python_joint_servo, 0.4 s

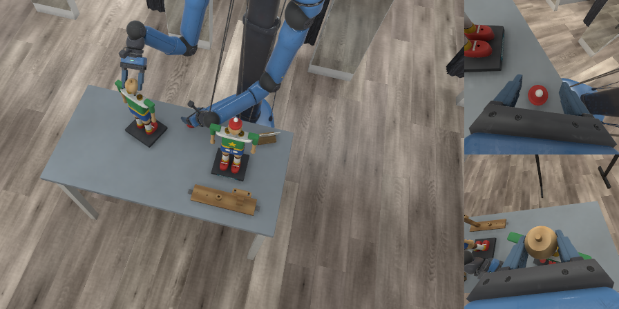R joints 24 7 134 31 -102 154, 514 -292 370, 68 24 -69, 33 -94 0, 56. L joints -29 6 79 47 -81 92, 361 -120 78, -26 -68 -69, -94 35 0, 75. Torso joints 712. Base. Camera 1176 459 1637, -42 -17 -89, -47 88 5
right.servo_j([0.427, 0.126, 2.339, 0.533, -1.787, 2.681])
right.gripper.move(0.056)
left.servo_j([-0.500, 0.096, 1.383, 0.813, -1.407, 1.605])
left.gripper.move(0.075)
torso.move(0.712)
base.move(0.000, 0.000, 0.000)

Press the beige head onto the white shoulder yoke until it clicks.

right.servo_j([0.425, 0.111, 2.328, 0.529, -1.763, 2.668])
right.gripper.move(0.046)
left.servo_j([-0.497, 0.100, 1.377, 0.813, -1.412, 1.597])
